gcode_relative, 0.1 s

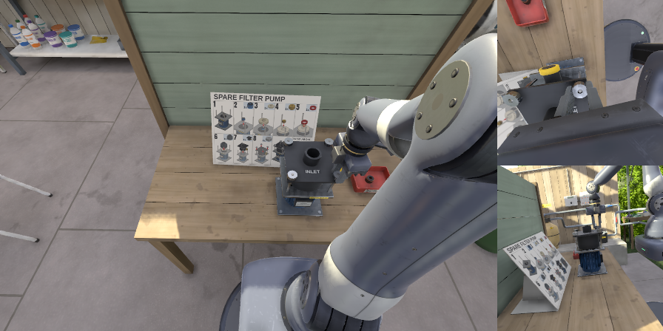R 386 -89 254, -1 2 -100, -99 -15 0, 25. Base. Camera 13 156 799, 59 2 -81, 4 -100 0

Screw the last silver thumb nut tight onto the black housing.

G91 G1 X0.0 Y0.0 Z0.0 A-0.3 B0.2 C-12.7 S0.0
